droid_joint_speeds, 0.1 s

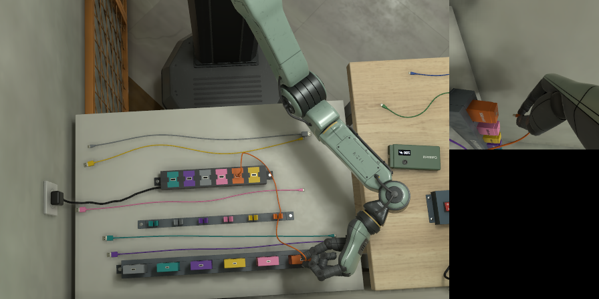R joints -34 43 60 -78 -86 13, 757 160 1007, 8 -90 -43, 97 -4 26, 0, tips 18 44 148, 23 62 150, 8 54 76, -17 61 113. Torso joints 603. Base. Camera 718 -51 2269, -20 1 -98, 5 100 0

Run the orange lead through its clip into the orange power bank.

[0.00, 0.00, -0.23, -0.04, 0.05, 0.17, 1.00, 0.000, 0.000, 0.000, 0.000, 0.000, 0.000, 0.000, 0.000, 0.000, 0.000, 0.000, 0.000, 0.000, 0.000, 0.000, 0.00]
